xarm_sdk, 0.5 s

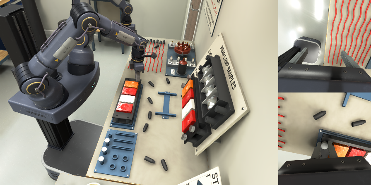R 404 175 74, 0 0 -100, 49 -87 0, 21. L 229 459 130, 0 0 -100, 99 16 0, 104. Base. Camera 681 -679 773, -22 71 -67, 95 31 2
right.set_servo_cartesian([404.0, 175.0, 74.1, 180.0, 0.0, 29.0])
right.set_gripper_position(159)
left.set_servo_cartesian([229.3, 459.3, 130.0, 179.9, 0.1, 99.4])
left.set_gripper_position(804)
base.move(0.0, 0.0, 0.0)

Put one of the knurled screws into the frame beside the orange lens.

right.set_servo_cartesian([403.7, 176.0, 75.4, 180.0, 0.1, 29.0])
right.set_gripper_position(245)
left.set_servo_cartesian([229.3, 459.3, 130.0, 179.9, 0.0, 99.4])
base.move(0.1, 0.0, 0.0)
